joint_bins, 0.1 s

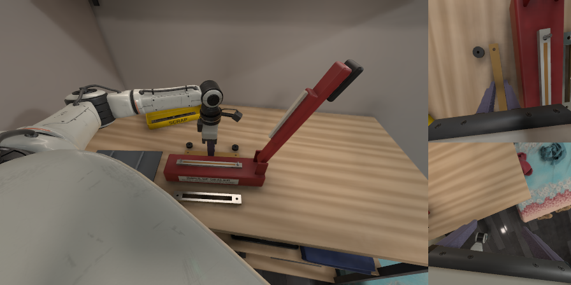R joints 114 46 -102 81 -75 98 -146, 518 -300 246, 0 0 -100, 0 -100 0, 128. L joints 57 59 -64 99 74 -89 -18, 453 336 16, 0 0 -100, -81 -59 0, 23. Torso joints 346. Base. Head 40 46. Camera 132 52 517, 53 45 -72, 64 -77 0

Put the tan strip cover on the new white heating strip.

128 128 128 128 128 128 128 255 128 128 128 128 128 128 128 36 128 128 128 128 128 128
